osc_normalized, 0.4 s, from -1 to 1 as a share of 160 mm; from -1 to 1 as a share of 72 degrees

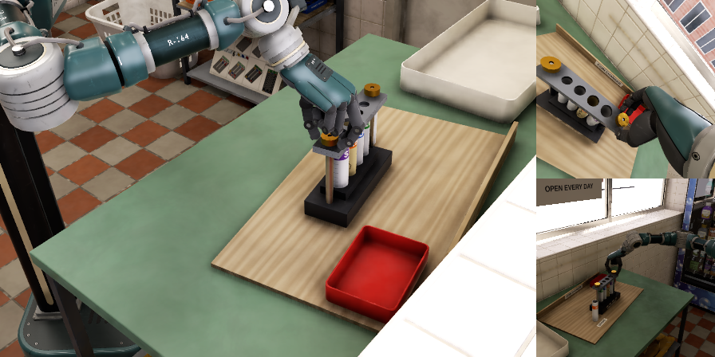R 603 -385 178, -1 -1 -100, 91 -43 -1, 32, tips 15 24 124, 24 70 126, 6 70 125, -10 40 63, -22 40 56. Base. Camera 530 -1219 748, -3 79 -61, 100 -1 -5

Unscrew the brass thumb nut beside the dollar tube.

[0.000, 0.002, 0.008, -0.010, -0.006, -0.652, 0.54, -0.001, 0.024, 0.000, 0.000, -0.036, 0.003, 0.000, -0.032, 0.000, 0.000, 0.001, 0.009, 0.005, -0.008, 0.028, 0.000, 0.000, 0.000]
